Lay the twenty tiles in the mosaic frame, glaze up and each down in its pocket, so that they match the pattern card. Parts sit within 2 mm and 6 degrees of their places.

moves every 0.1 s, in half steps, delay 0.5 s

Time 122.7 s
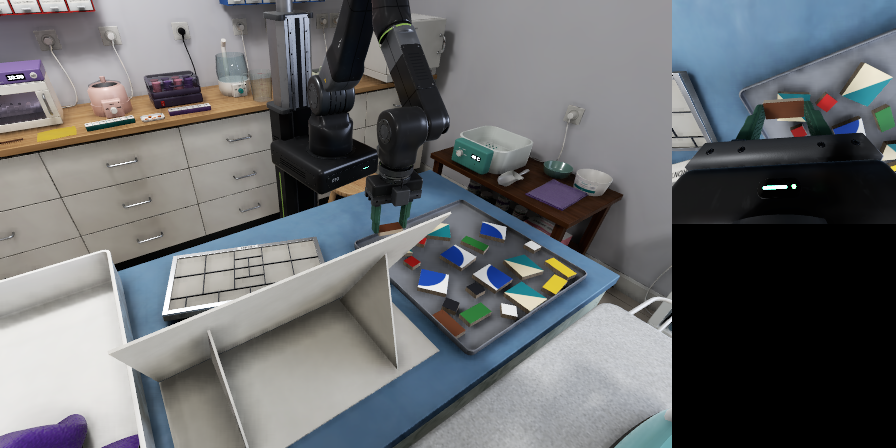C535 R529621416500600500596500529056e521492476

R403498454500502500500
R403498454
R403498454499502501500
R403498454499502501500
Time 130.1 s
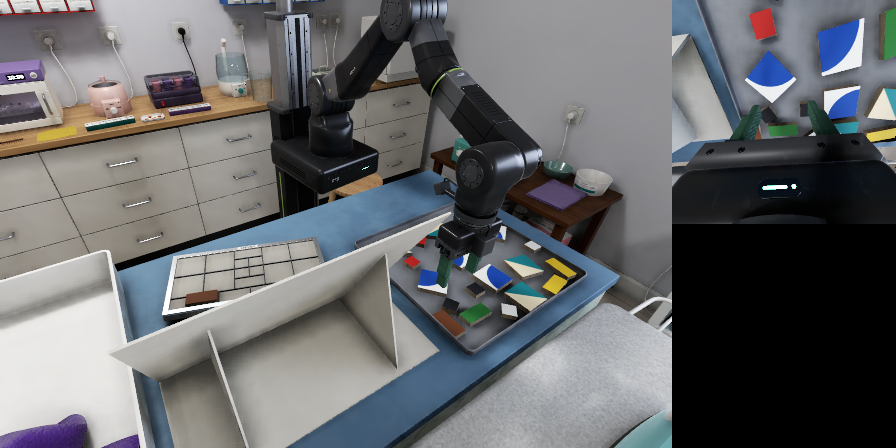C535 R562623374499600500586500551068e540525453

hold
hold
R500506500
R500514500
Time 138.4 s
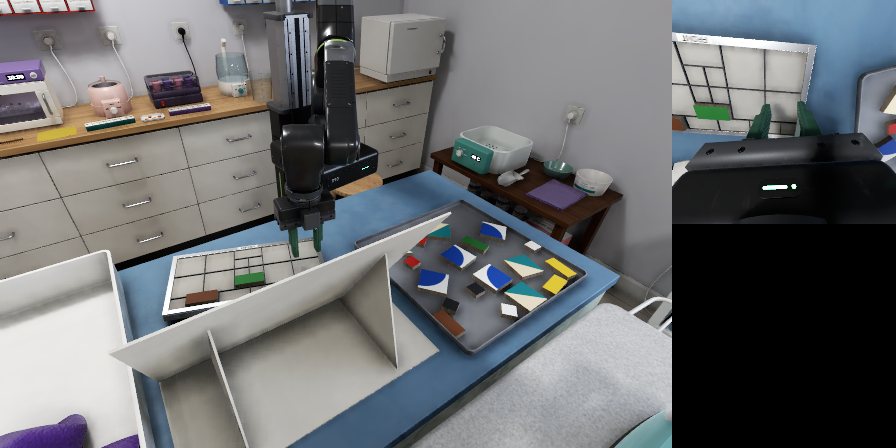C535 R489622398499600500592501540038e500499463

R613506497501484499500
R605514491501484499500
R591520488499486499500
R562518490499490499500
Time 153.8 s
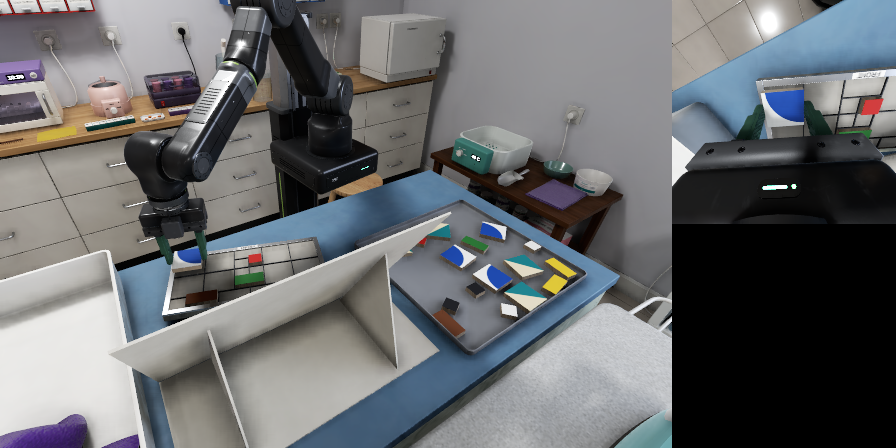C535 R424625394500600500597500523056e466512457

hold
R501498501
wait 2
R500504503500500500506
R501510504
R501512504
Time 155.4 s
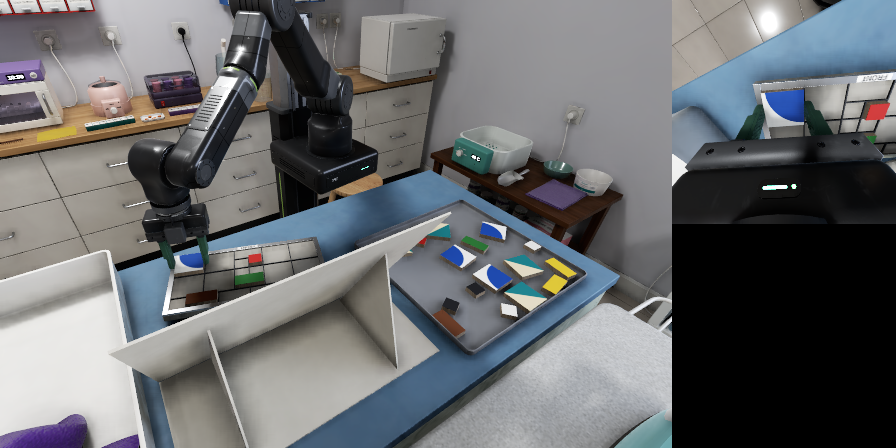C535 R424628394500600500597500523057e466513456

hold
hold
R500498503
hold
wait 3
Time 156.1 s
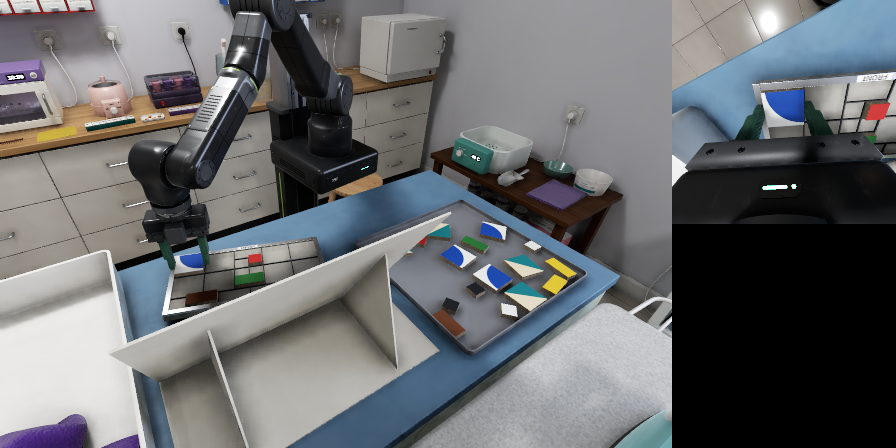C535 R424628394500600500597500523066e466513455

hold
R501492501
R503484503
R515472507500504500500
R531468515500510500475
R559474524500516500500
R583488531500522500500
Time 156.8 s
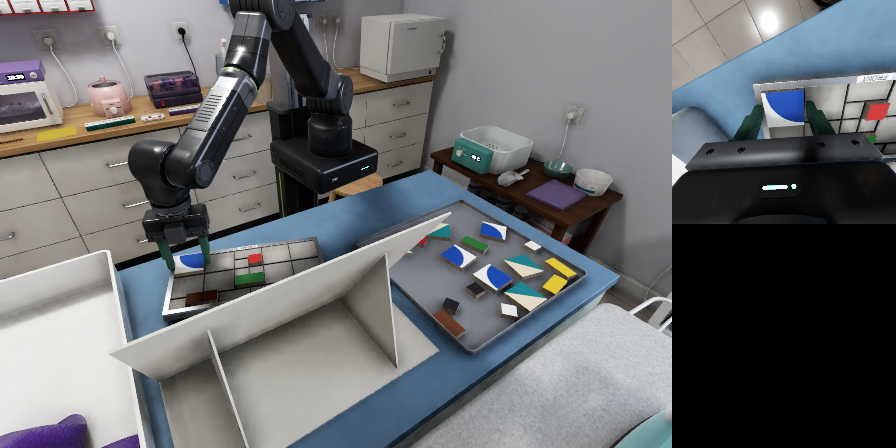C535 R424628394500600500597500523062e466513455

R600496535500524500500
R604498533500524500500
R606498529500524500500
R606498526500526500500
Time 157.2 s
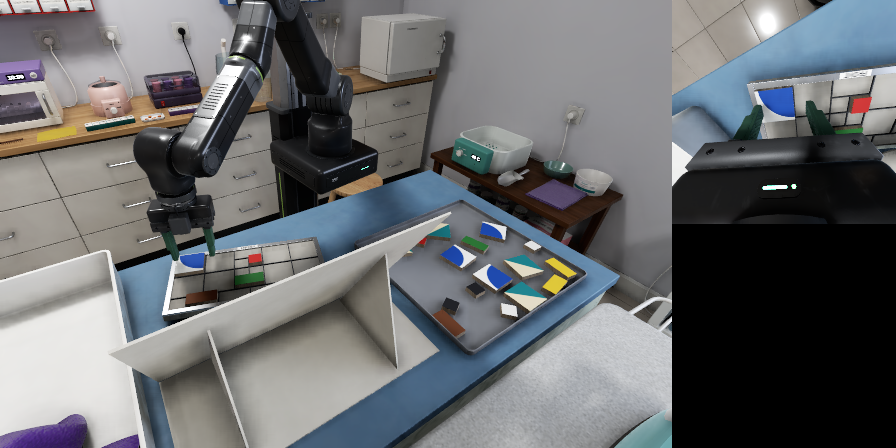C535 R429623396500600500598500518062e468509458

R607498522500526500500
R607498519500524497500
R607498513500524497500
R609500509500526500500
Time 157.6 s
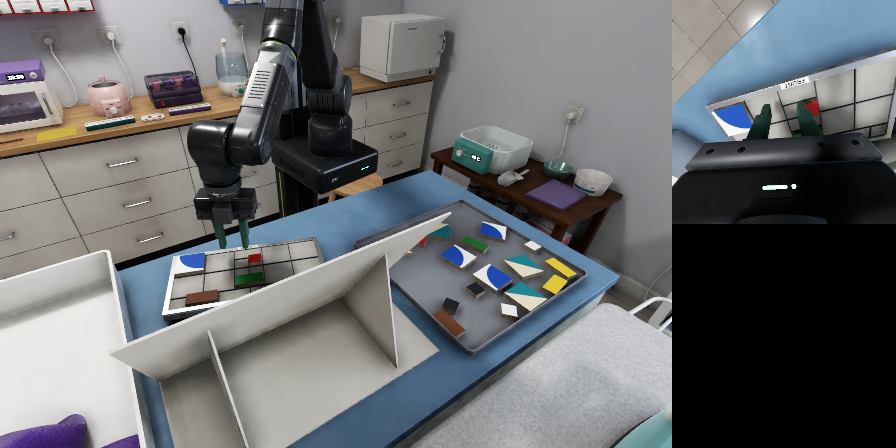C535 R450622402499600500600501501037e479501463

R610500505500526500500
R609498501499524499500
R608498497499524499500
R609498492501524499500
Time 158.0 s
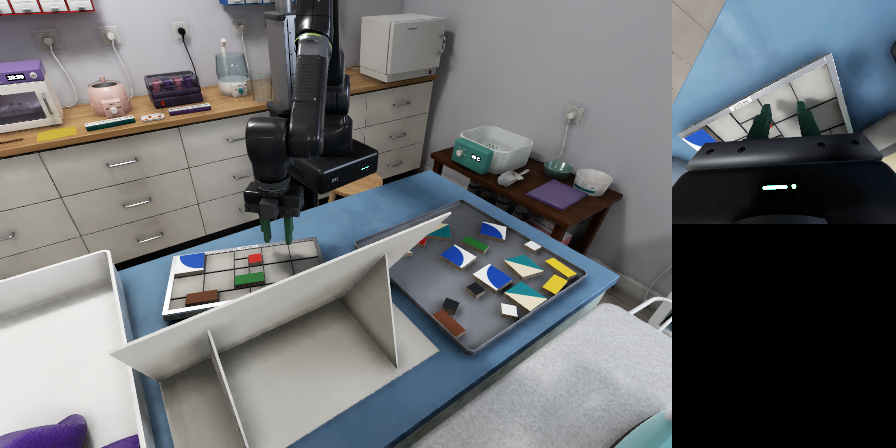C535 R473622406500600500598500482037e491496467

R608498485501524499500
R606498481499526499500
R605498479499526499500
R604498475499524499500
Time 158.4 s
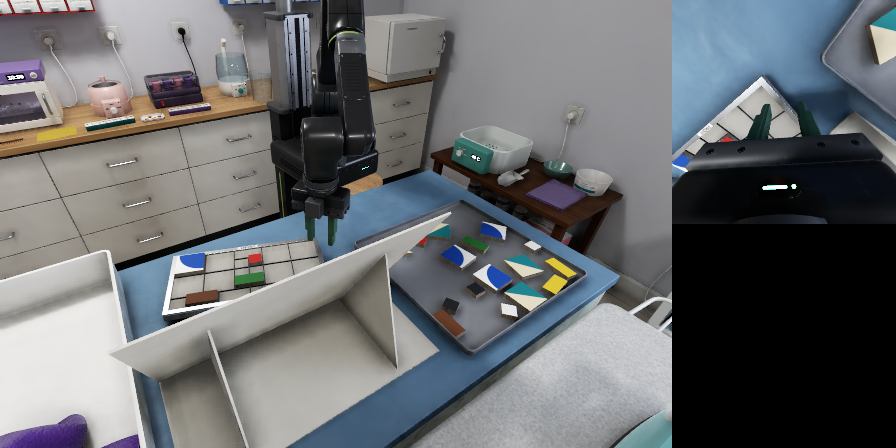C535 R496622407499600500593501464037e504495469

R602498471500524500500
R603500465500526500500
R601498461499526499500
R598498458499524499500
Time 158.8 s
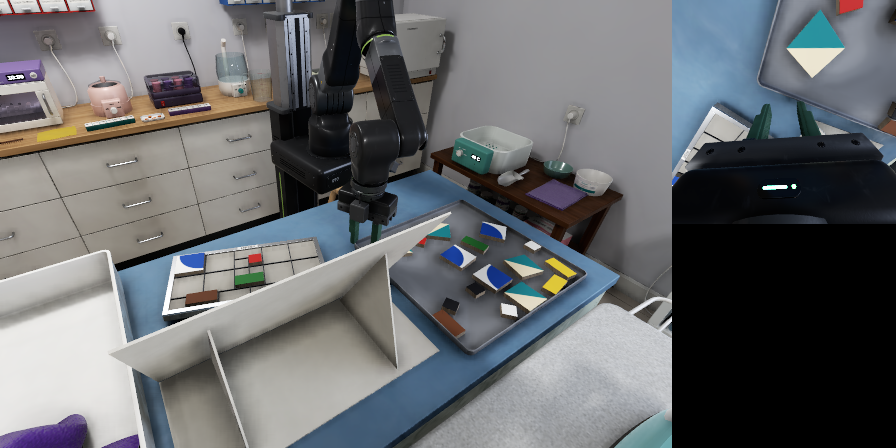C535 R519622403499600500585501447037e515497468

R596502455500524497500
R594508451500524497500
R586514451499524499500
R576518458500522500500
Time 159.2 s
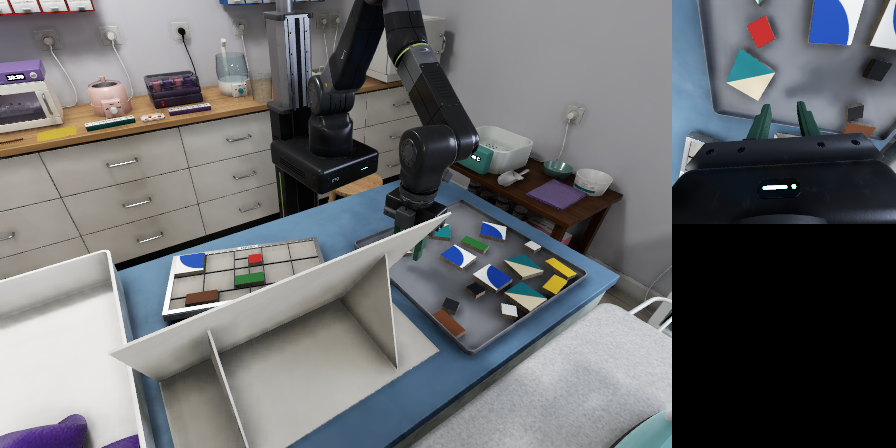C535 R541622396499600500573501432037e527503466

R550516471500516500500
R527510485499508499500
R509502495
hold
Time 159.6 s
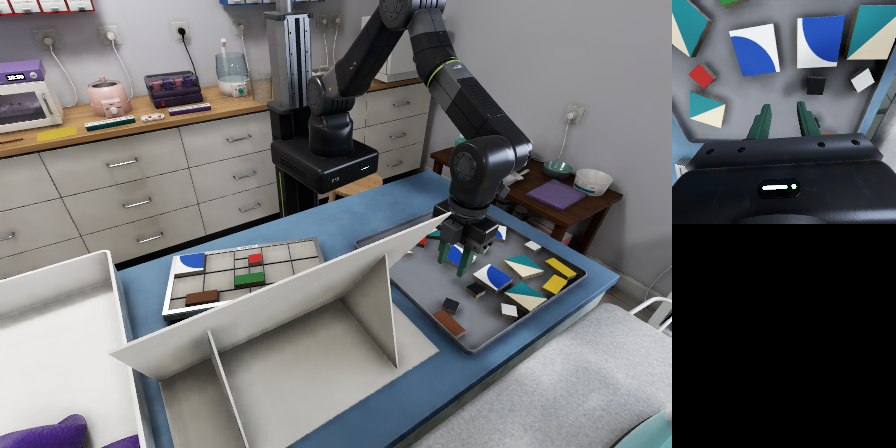C535 R562623385500600500560500420037e537513461

hold
hold
hold
R499498501
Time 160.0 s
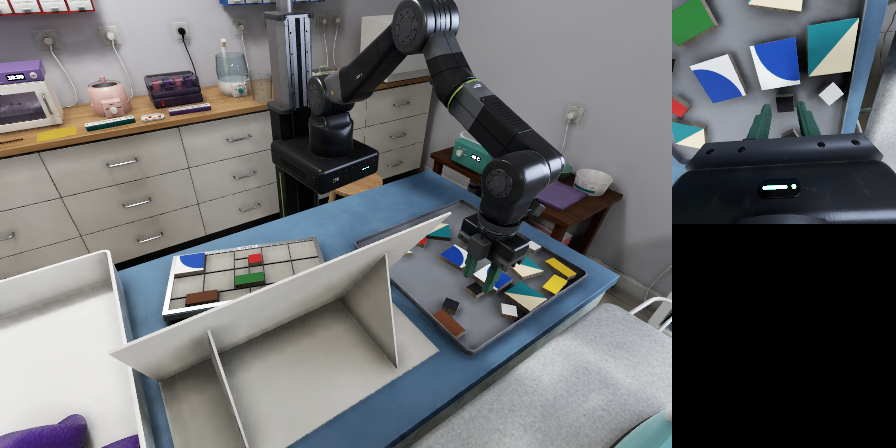C535 R572627380500600501551501414037e544523456

hold
hold
R499498501
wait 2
R497506503
R497512503
R499516501
R500514503
R500512503
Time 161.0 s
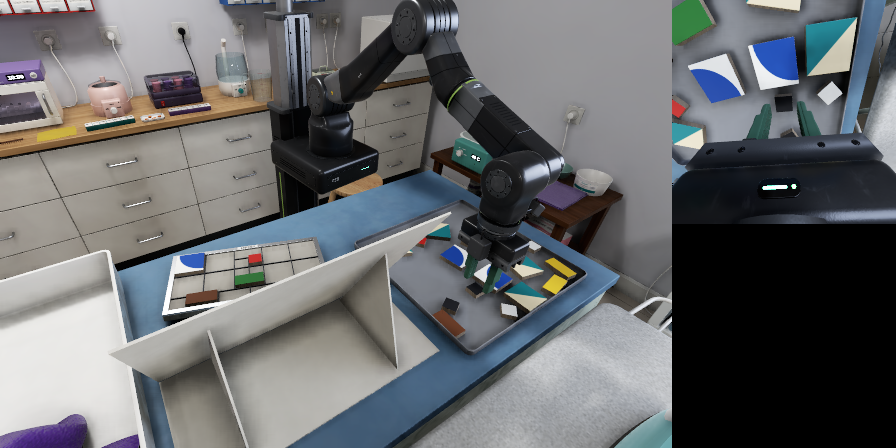C535 R571627379500600500551500414037e544523456

R500508503
hold
hold
R499498501500502500486
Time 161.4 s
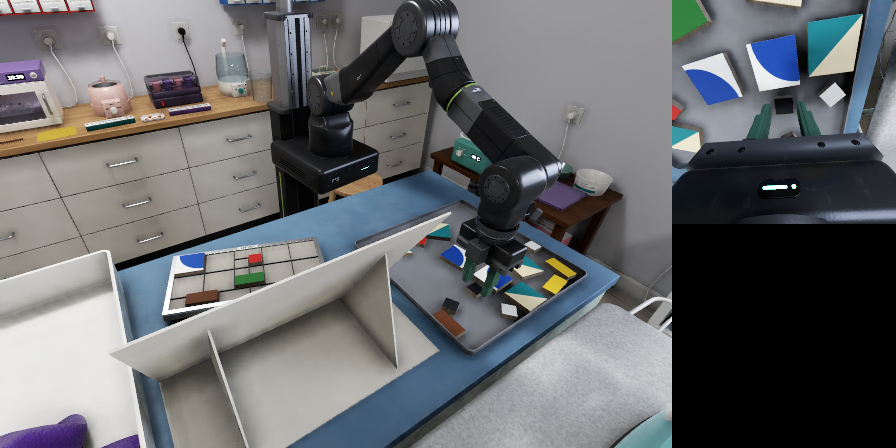C535 R571629379500600500551500414037e544524456

hold
hold
hold
hold
hold
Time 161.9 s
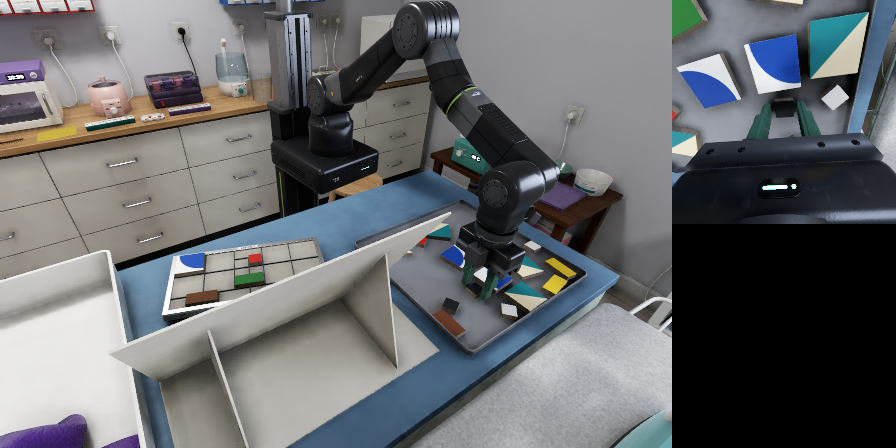C535 R571631379500600500551500414037e545525455

hold
hold
R500488503500500500490
R499474504
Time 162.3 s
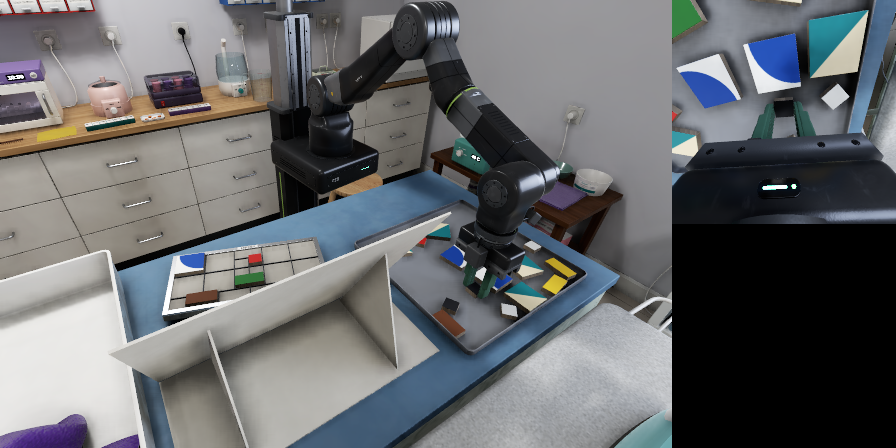C535 R571631379500600501551500414027e545525455

R493458507
R480450514
R456458529500502500500
R433478545500504500500
R413492553500506500500
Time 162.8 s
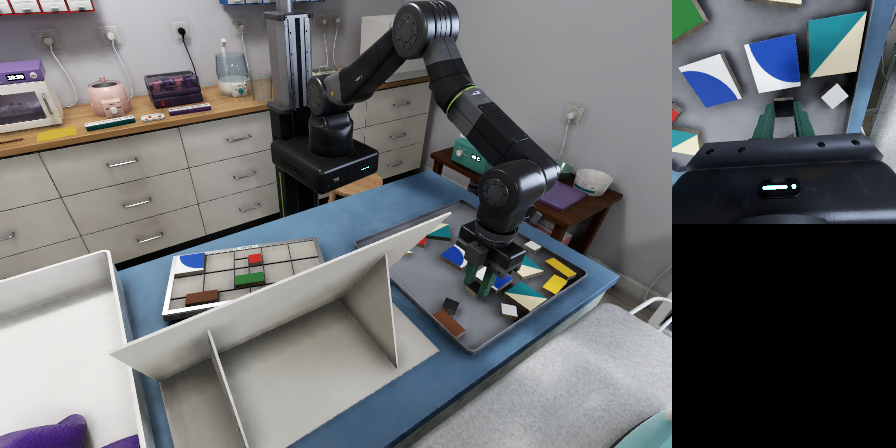C535 R571630379500600501551500414026e545525455

R403496555500508500500
R397498552501506501500
R394498549501506501500
R393498545501506501500
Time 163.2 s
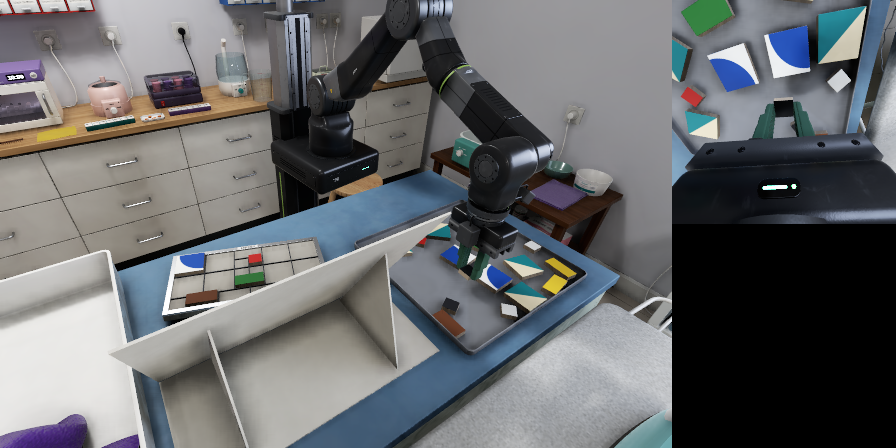C535 R565621384500600500550500413026e541517459

R390498539499506501500
R389498532499506501500
R388498525500506500500
R388500516501506501500
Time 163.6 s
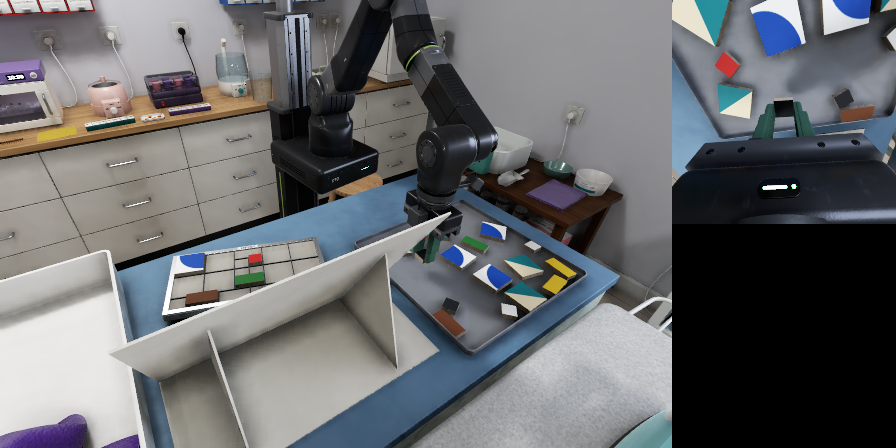C535 R541621396500600501545500411026e527503466

R387498509501506501500
R385498502500506500500
R386498496499506501500
R387498486500506503500
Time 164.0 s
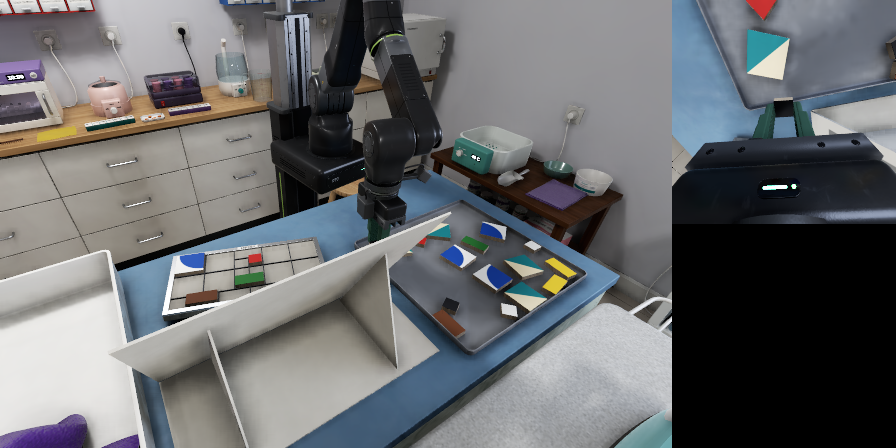C535 R520621402500600500542500409026e518498468

R390498478501506501500
R392498471500506500500
R392498465499506501500
R396498458499506501500
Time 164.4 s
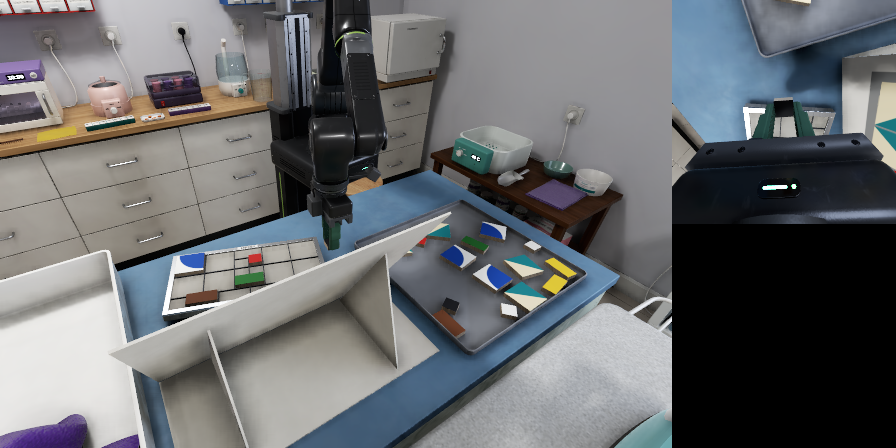C535 R495621403501600500537500407026e506496467

R399498453499506501500
R401498446499506501500
R402500441500506500500
R406502437500506500500
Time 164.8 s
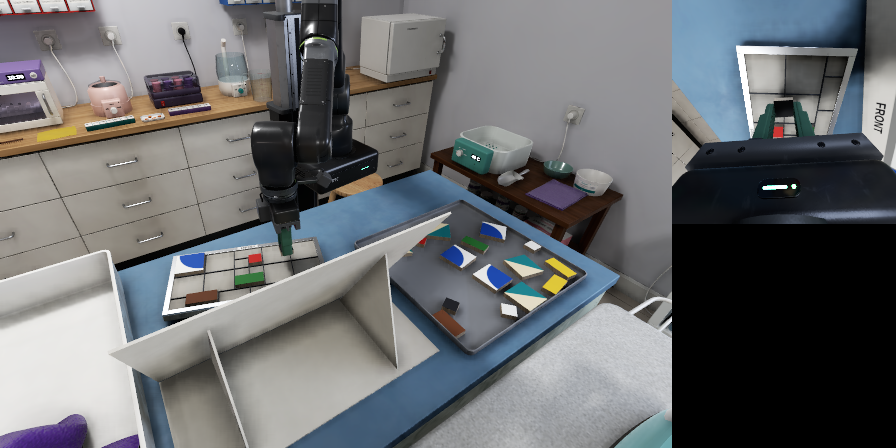C535 R472621397501600501533501406026e493499463

R411504433499506501500
R421510435499506501500
R432514441499506501500
R453512459
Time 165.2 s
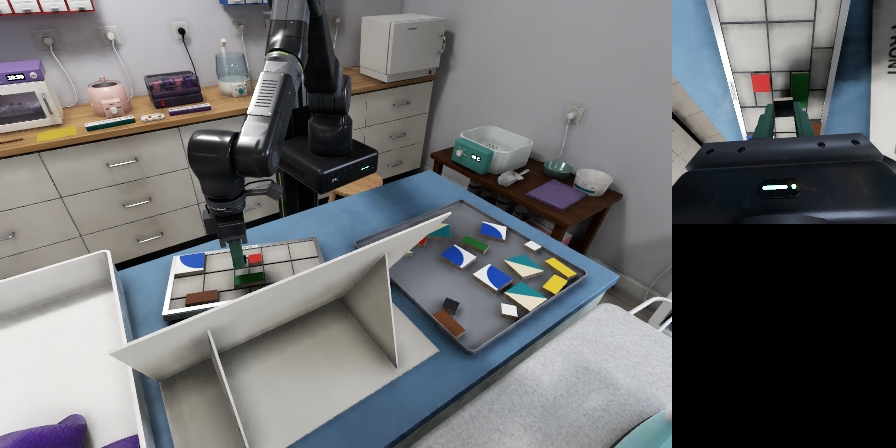C535 R450621386500600501529501404026e482507456

R476506481499502501500
R492500494
hold
hold
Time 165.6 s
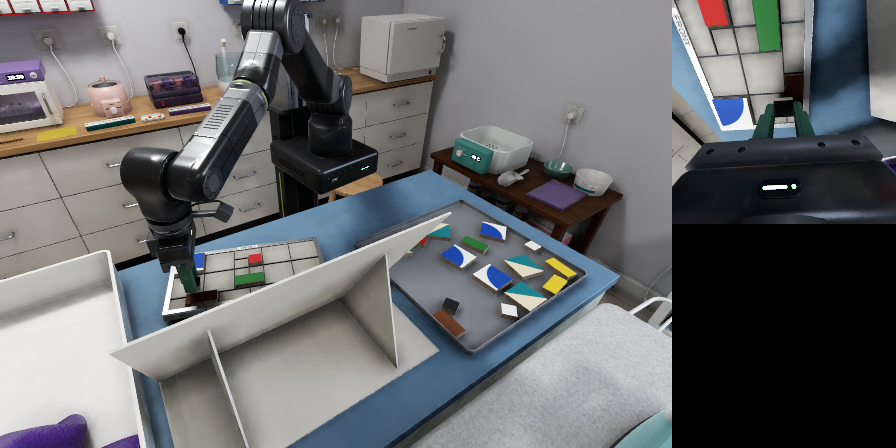C535 R430623370500600501524501403026e469527445

hold
hold
hold
R503498503
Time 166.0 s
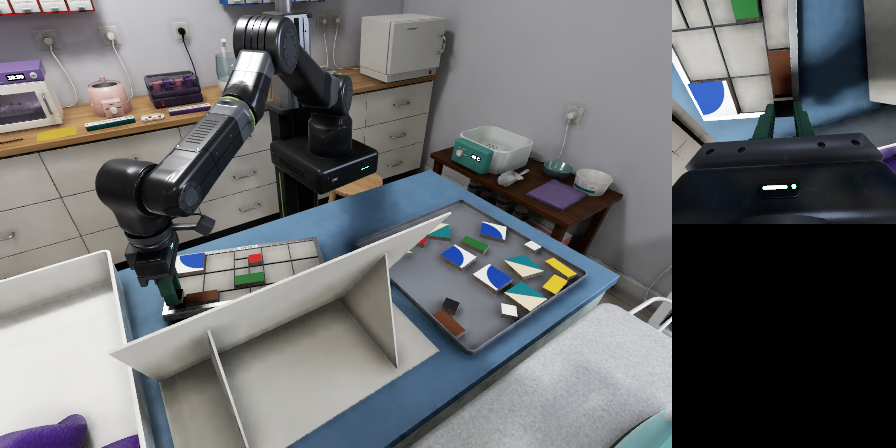C535 R426624367500600500523501403026e468531443

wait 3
R499502504500500500507
R499508504
R500512503
R500512503
R500508503
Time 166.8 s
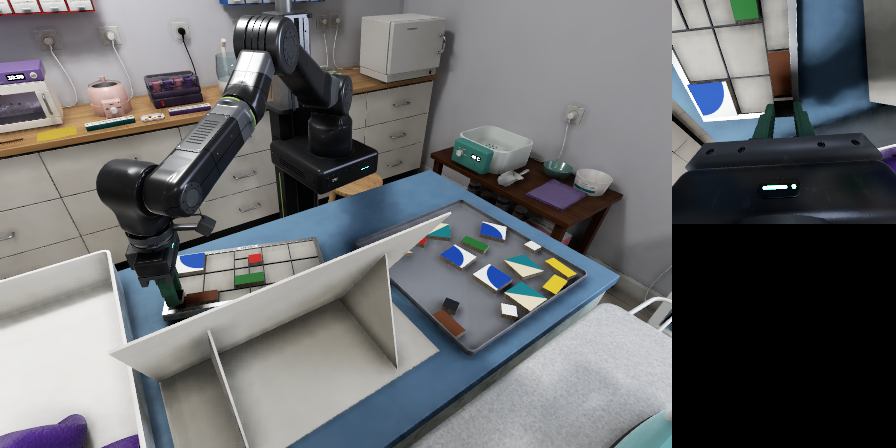C535 R427624367500600500523500403026e468531443

R500504503
hold
R501500501
hold
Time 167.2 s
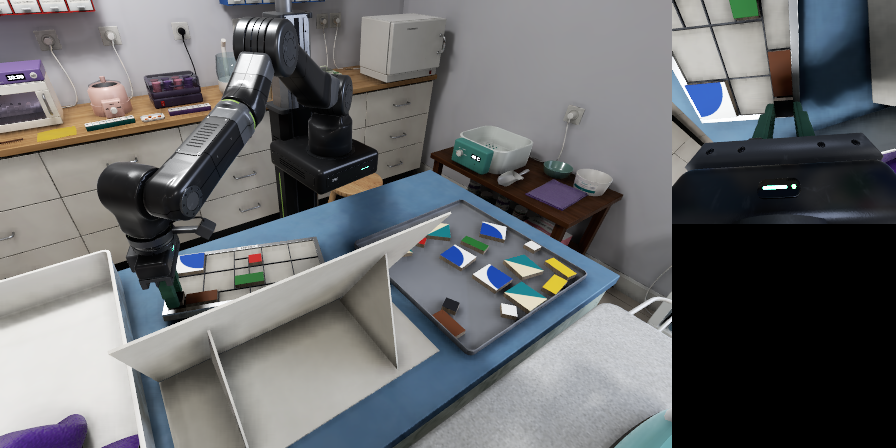C535 R426626367500600501523501403026e468532443

hold
R500498503499500499510
R500498503499500499505
hold
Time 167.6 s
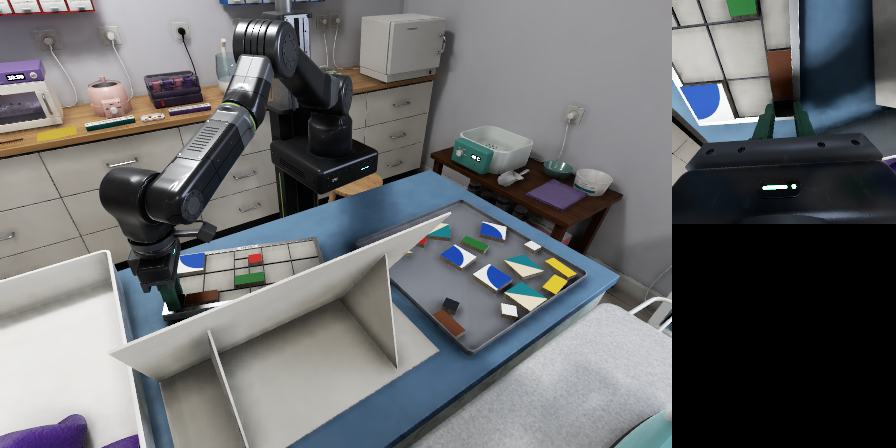C535 R426628367500600501523501403027e467532442

hold
hold
hold
R500490503500500500506
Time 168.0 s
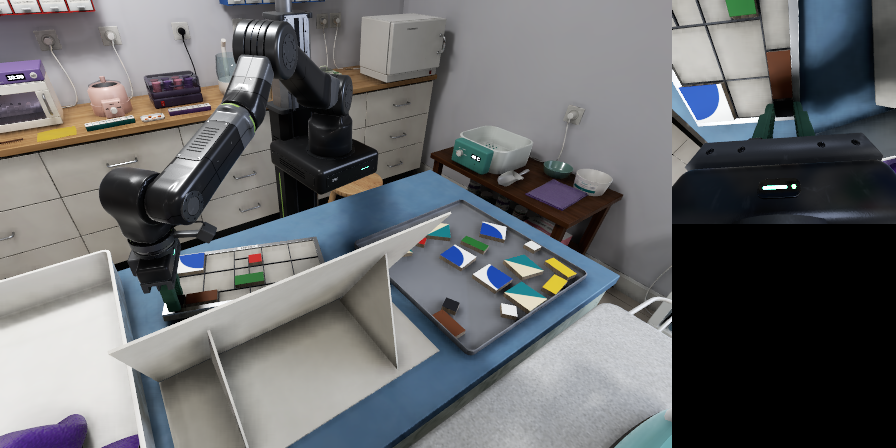C535 R426628367500600500523500403027e467532442

R501482504
R514472512
R531468520500498500500
R557476534500496500500
R580488545500496500500
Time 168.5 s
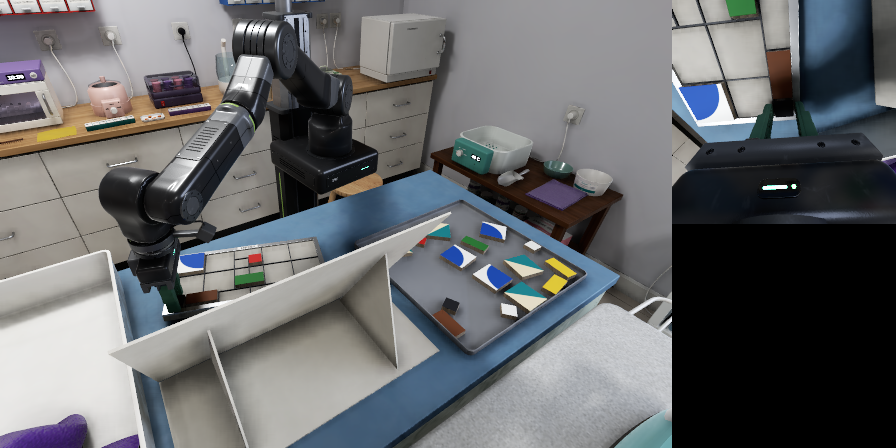C535 R426628367500600500523500403032e467532442

R595496553500494500500
R598498556500494500500
R599498554500494500500
R602496552500496500500
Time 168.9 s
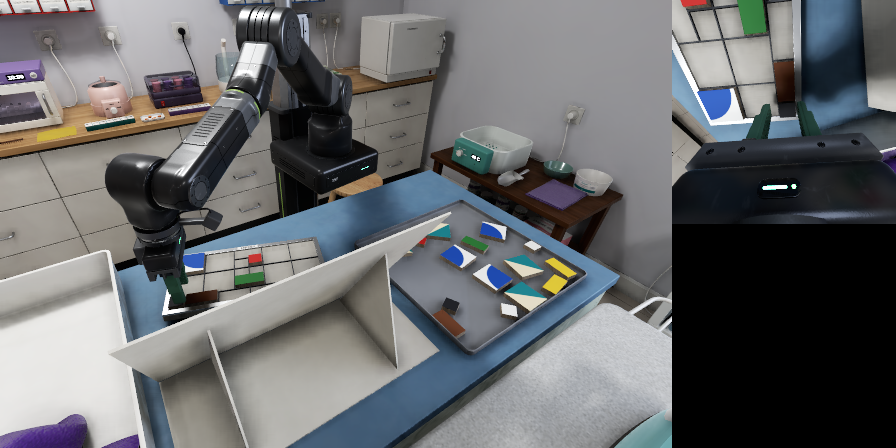C535 R431623370500600500524500403038e469527445

R604498550500496500500
R604498547501494499500
R604498545501494499500
R604498545500494500500
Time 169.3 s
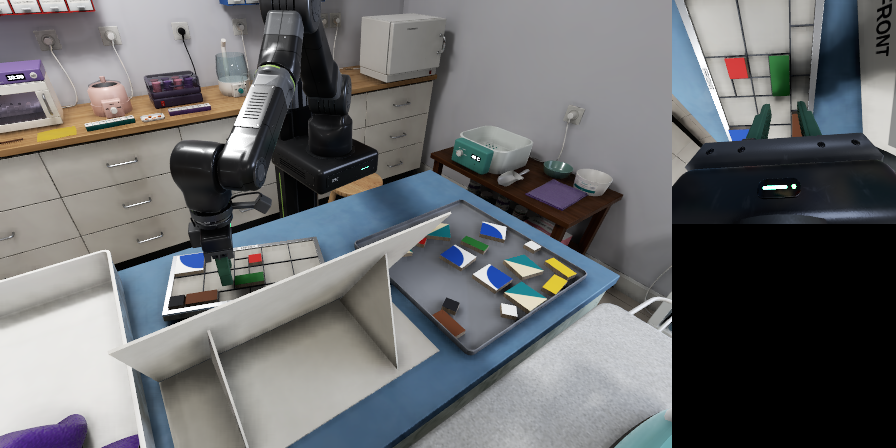C535 R451622381500600500528500404038e480513451

R605498543500494500500
R608496540
R608498538501496499500
R607498536500494500500
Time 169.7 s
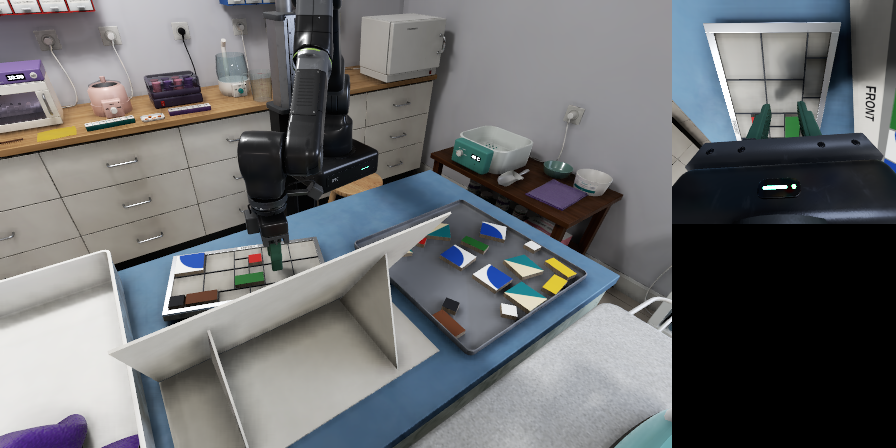C535 R473622391500600500532500405038e491504458

R607498533500494500500
R608498532500494497500
R610498530500494497500
R610498528500494500500
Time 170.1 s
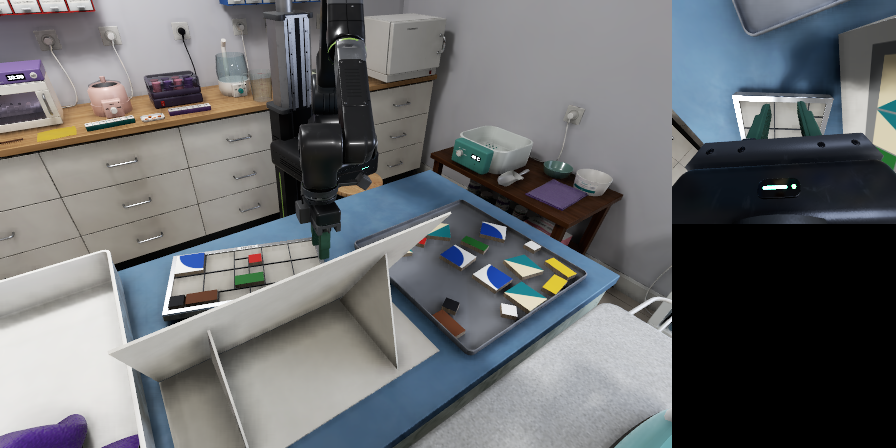C535 R496622399499600500535500406038e503499464

R610498525500494500500
R610500522
R611500521500496497500
R611498518501494499500
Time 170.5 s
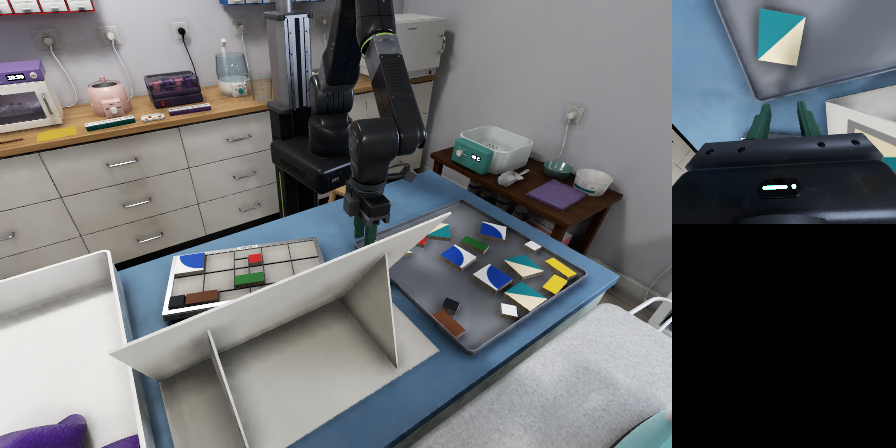C535 R519622406500600500539500408038e515496469

R611498515500494500500
R611498515499494499500
R612498512499494499500
R610498511
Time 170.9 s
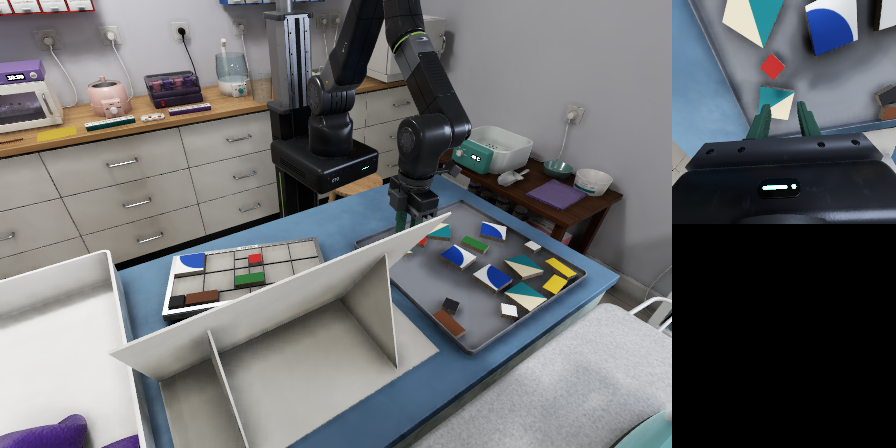C535 R543622411499600500542500409038e527497473

R610500508501496499500
R613500505501494499500
R613502502500494500500
R610506502499494499500
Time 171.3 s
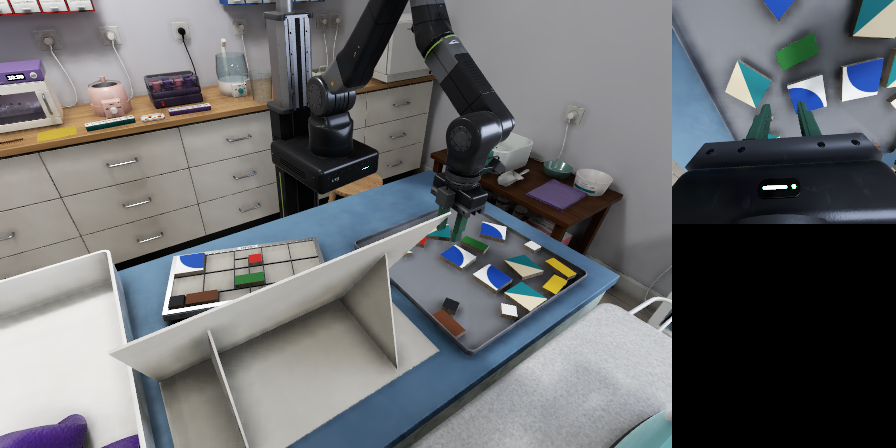C535 R567622414499600500547500412038e539500476

R602514499499494499500
R588520499
R559518498501496499500
R533510499
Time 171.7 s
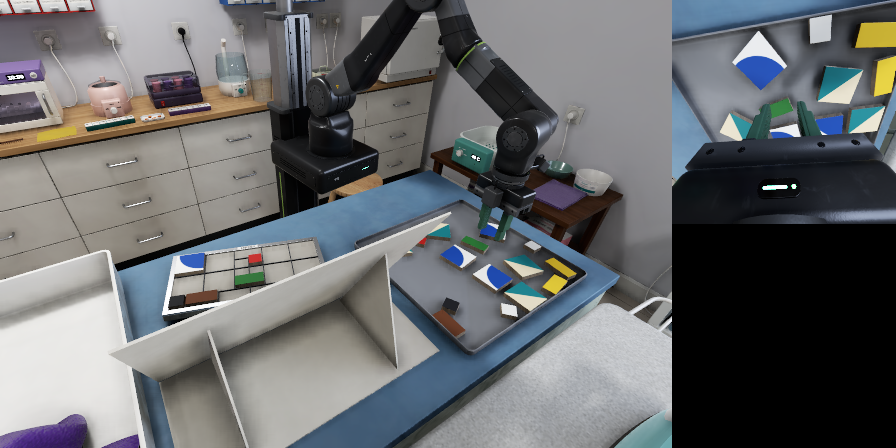C535 R592622415499600501550501413038e551507477

R511502500
R501498501499500499500
hold
hold
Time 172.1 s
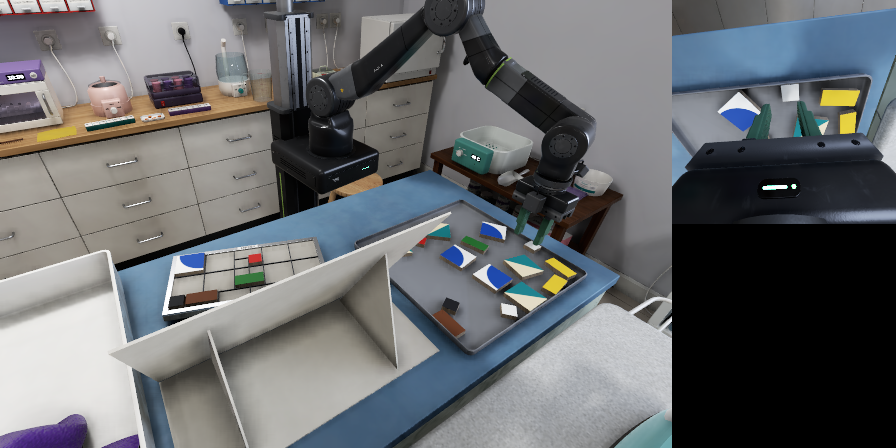C535 R612626414499600500553501415038e563517477

hold
hold
R497498500
R496498499
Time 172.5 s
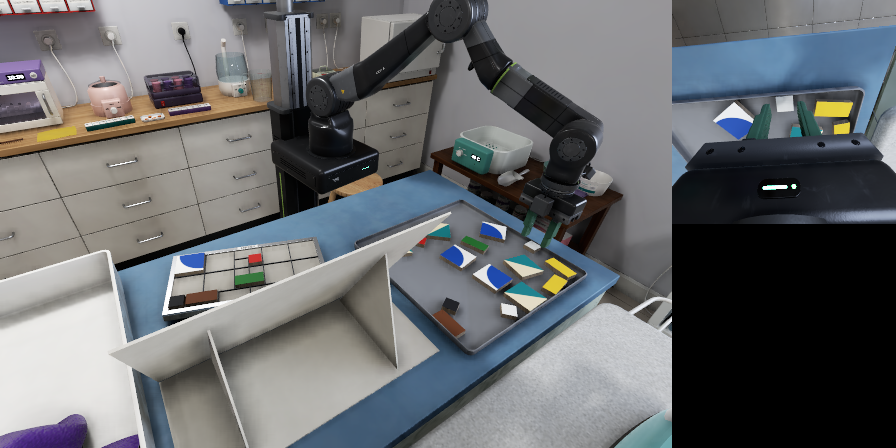C535 R615627414500600500554501416038e566521477

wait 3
R500506503
R501514501
R501516501
R500514500
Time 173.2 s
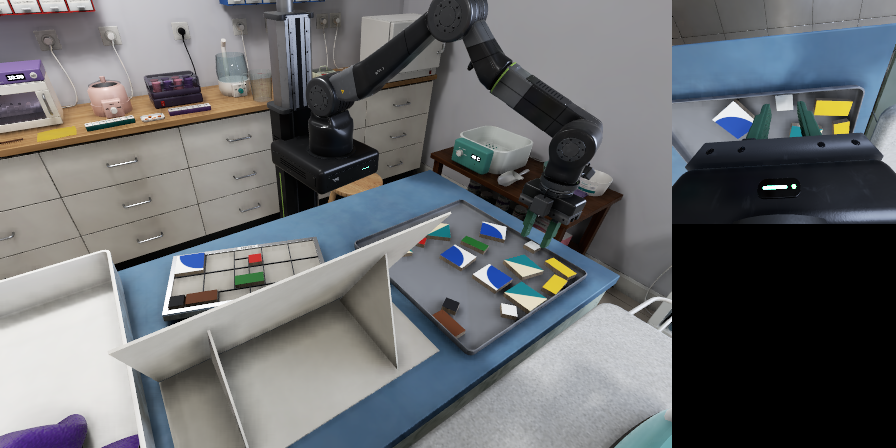C535 R615626414500600500554500416038e565520477

R499512501
R499508501
hold
hold
R499498501500502500486
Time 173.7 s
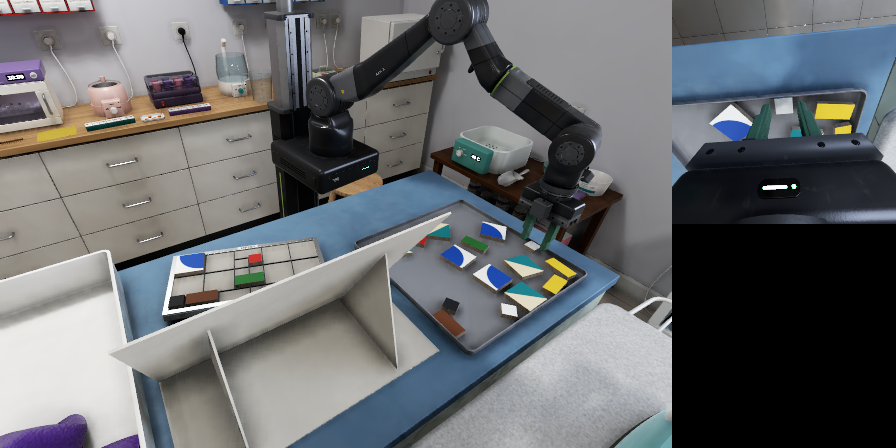C535 R615629414500600500554500416038e566522476

hold
hold
hold
hold
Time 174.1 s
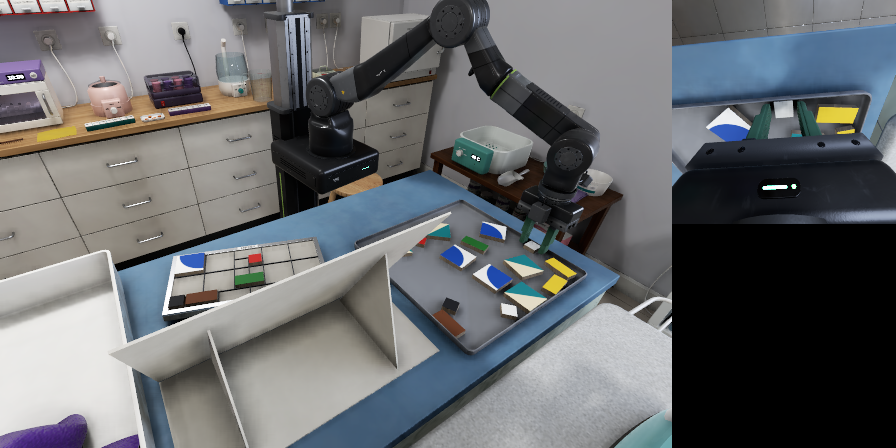C535 R615631414500600500554500416038e567523476

R497498500500498500496
hold
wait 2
R499488501499502499490
R499476501
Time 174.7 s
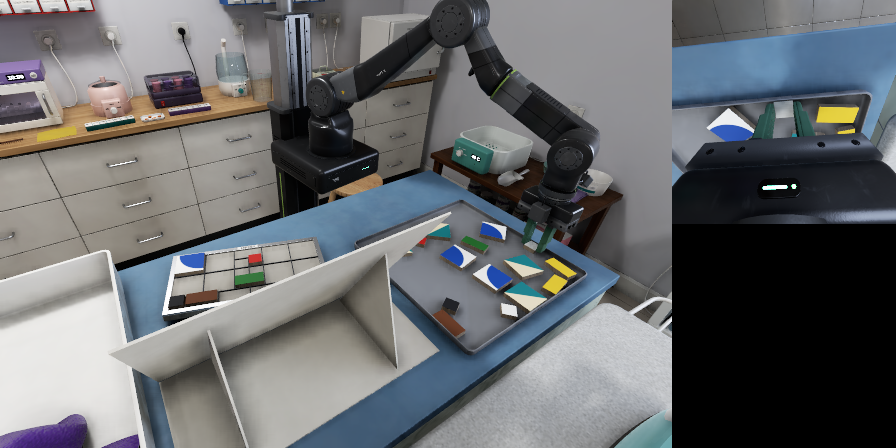C535 R615631414500600500553501415027e567523476

R490458501
R477448500
R448458495501502501500
R421478493501506501500
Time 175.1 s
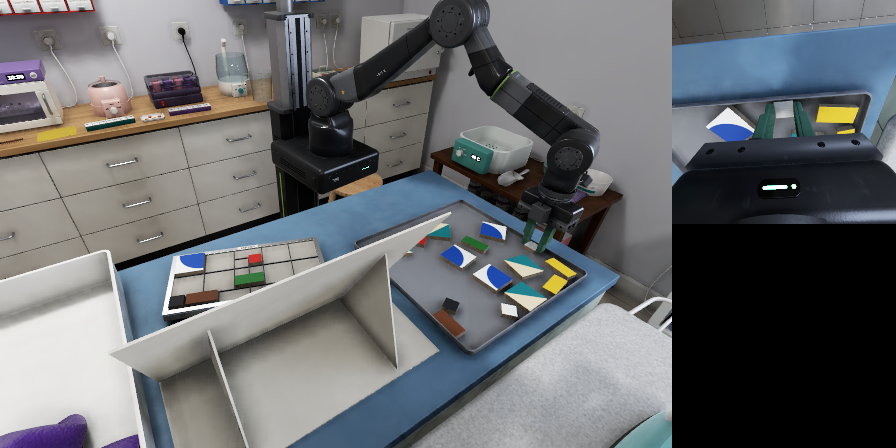C535 R615631414499600500553501415026e567523476

R401492490500506500500
R393496489500506500500
R388498491500506500500
R388498491500506500500
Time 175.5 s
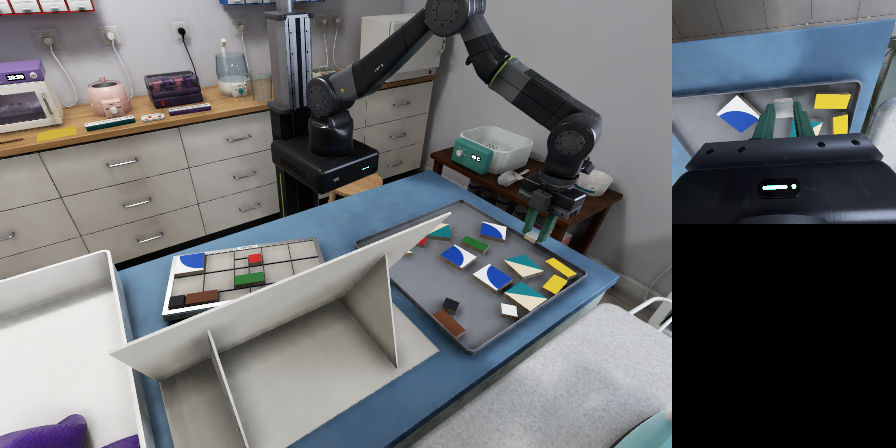C535 R610621414500600500552500415026e562516477

R390498489500506500500
R390500489501506501500
R390500489500506503500
R390498489499506501500
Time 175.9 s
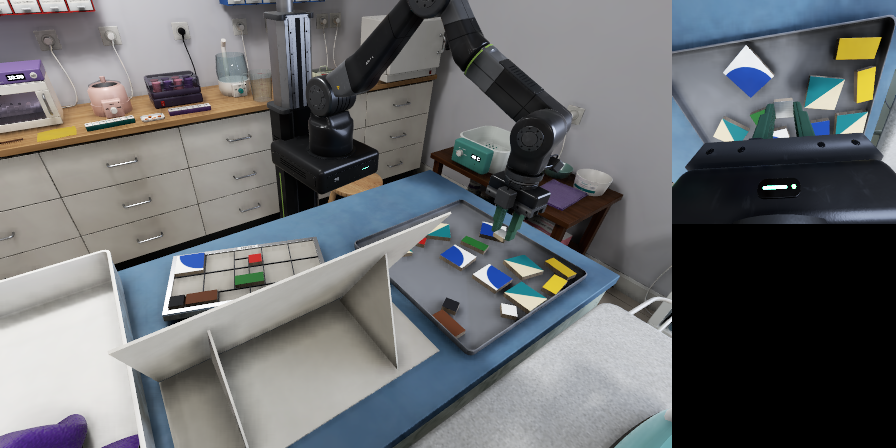C535 R591621411500600500549500413026e553509476

R390496489500506500500
R388498491500506500500
R390500489500506500500
R391498491500506503500
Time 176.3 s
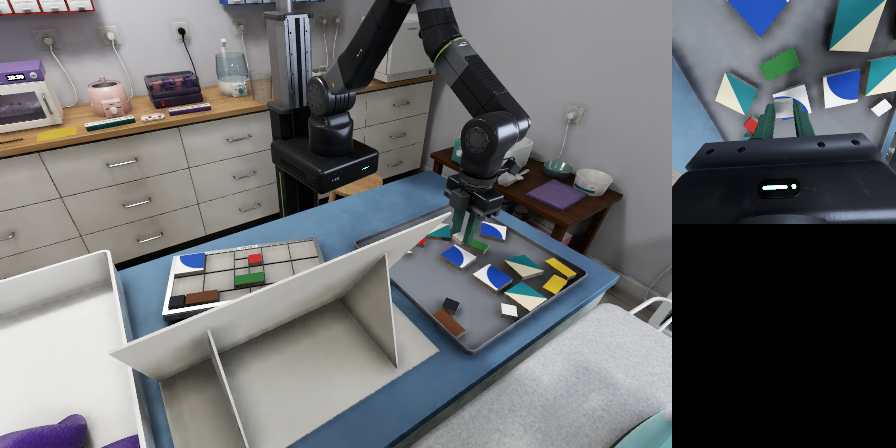C535 R564621408500600501544500410026e539502474

R391498491500506503500
R391498491499506501500
R390498489500506500500
R390498489500506500500
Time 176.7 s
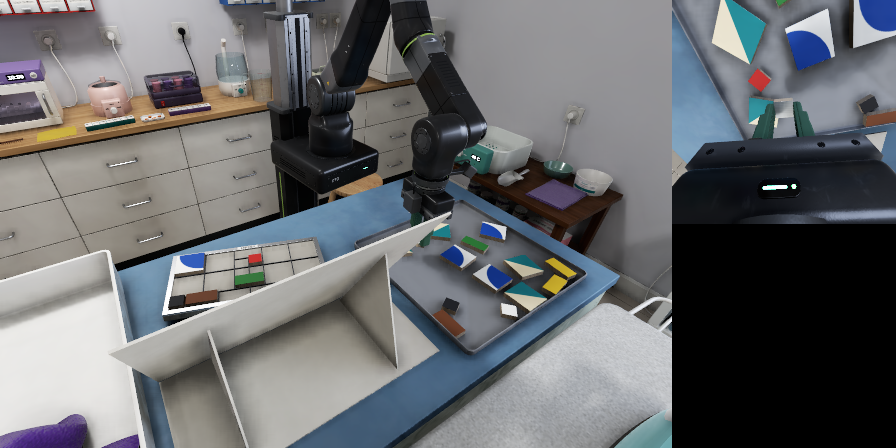C535 R544621406501600500541500409026e530499472

R391498491500506500500
R391498491499506501500
R391498491500506503500
R391500491501506501500
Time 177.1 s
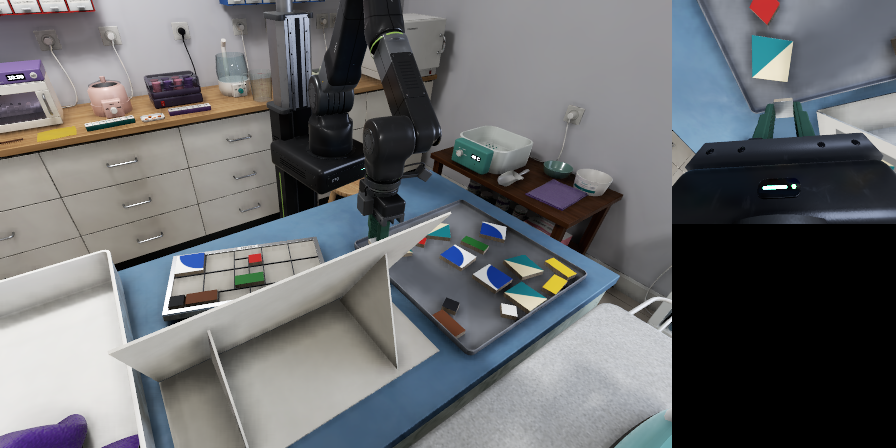C535 R520621404500600500537500407026e518497470

R391500491500506500500
R391498491499508501500
R393500492499508501500
R394504491499506501500
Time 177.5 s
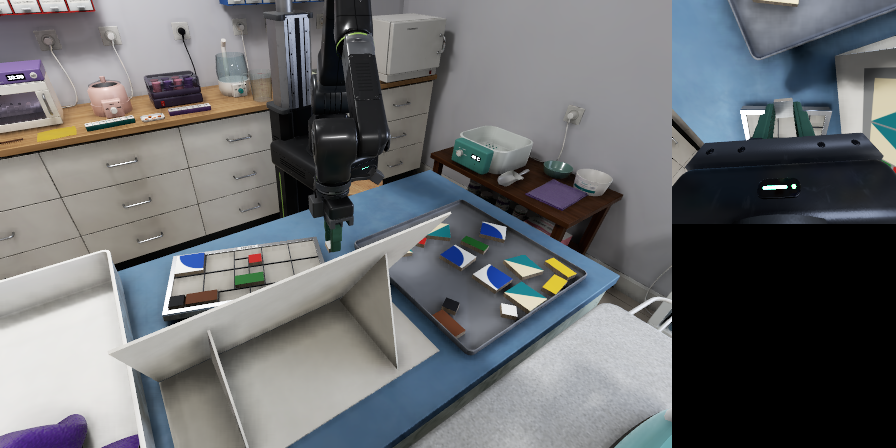C535 R497621401500600500533500405026e506497467

R400510491500504500500
R411514494500504500500
R438512496500504503500
R468506498
